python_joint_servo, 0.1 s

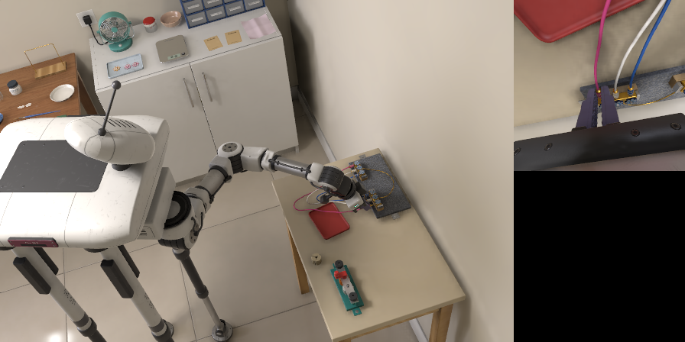R joints -79 80 87 104 -59 -75 -48, 784 270 45, 46 19 -87, -38 93 0, 8. Torso joints 596. Base. Camera 810 -920 1623, -20 64 -75, 98 12 -16
arm.servo_j([-1.385, 1.392, 1.524, 1.815, -1.031, -1.305, -0.840])
arm.gripper.move(0.008)
torso.move(0.596)
base.move(0.000, 0.000, 0.000)

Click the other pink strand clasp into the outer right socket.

arm.servo_j([-1.372, 1.391, 1.526, 1.793, -1.023, -1.303, -0.839])
arm.gripper.move(0.000)
